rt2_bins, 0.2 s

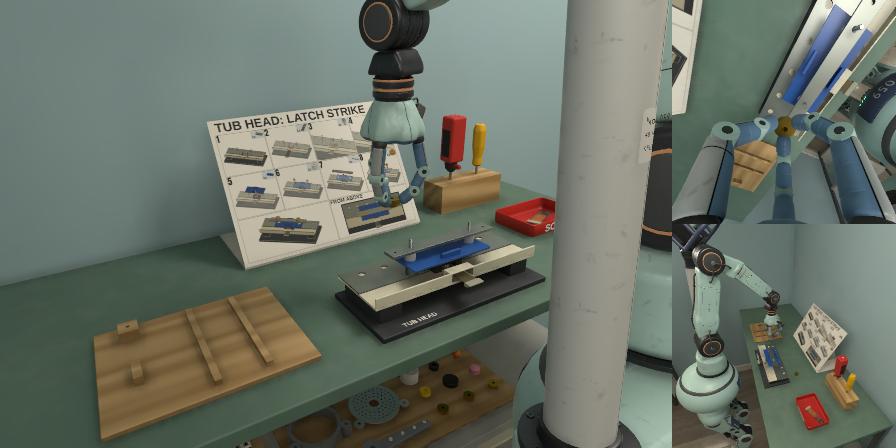R 333 101 178, 1 1 -100, -100 4 -1, 19, tips 0 -17 146, 16 9 146, -16 8 146. Base. Camera -234 500 422, 82 -43 -39, -48 -88 -4

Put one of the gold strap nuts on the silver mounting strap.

0 109 118 123 128 128 128 248 128 128 128 128 128 128 128 128 128 128 128 128
